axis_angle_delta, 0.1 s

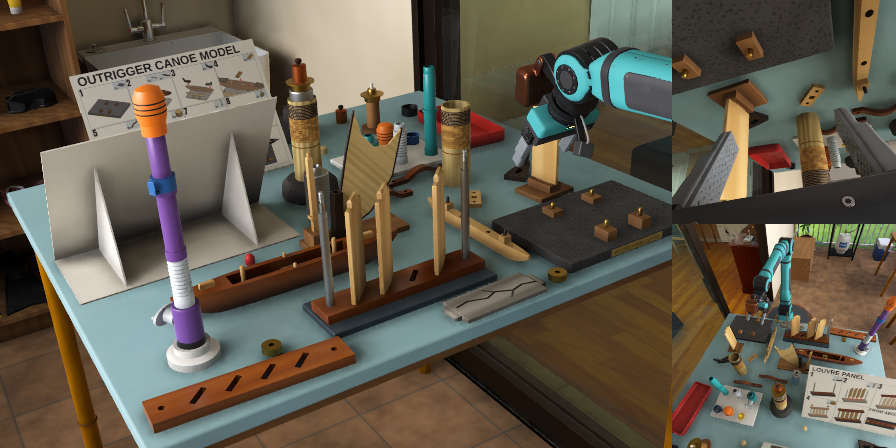R 631 142 157, 60 7 -80, -21 98 -7, 84. Camera -693 697 724, 89 -12 -44, -17 -98 -7

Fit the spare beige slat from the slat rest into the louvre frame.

position: 4.6 -1.3 2.3; rotation: 0.02 -0.08 -1.00 24.1
